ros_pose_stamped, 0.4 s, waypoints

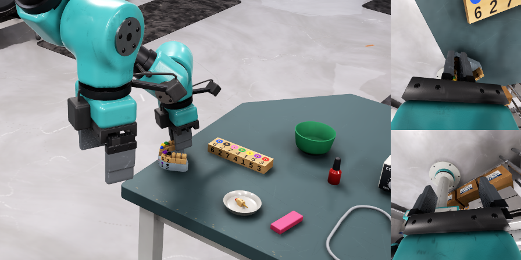R 526 -273 271, 0 0 -100, 3 -100 0, 88. L 837 83 35, 16 0 -99, -2 -100 0, 11. Camera 248 -1014 757, 43 76 -49, 88 -46 6
right_pose: {position: {x: 0.5260, y: -0.2729, z: 0.2712}, orientation: {x: 1.000, y: 0.016, z: 0.000, w: 0.001}}
right_gripper: {position: 0.0875}
left_pose: {position: {x: 0.8369, y: 0.0826, z: 0.0352}, orientation: {x: -0.997, y: 0.008, z: -0.082, w: 0.000}}
left_gripper: {position: 0.0108}

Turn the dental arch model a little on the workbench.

right_pose: {position: {x: 0.5857, y: -0.2515, z: 0.2513}, orientation: {x: 0.987, y: 0.157, z: -0.002, w: 0.022}}
right_gripper: {position: 0.0760}
left_pose: {position: {x: 0.8280, y: 0.0709, z: 0.0352}, orientation: {x: -0.993, y: 0.090, z: -0.082, w: -0.006}}
left_gripper: {position: 0.0076}
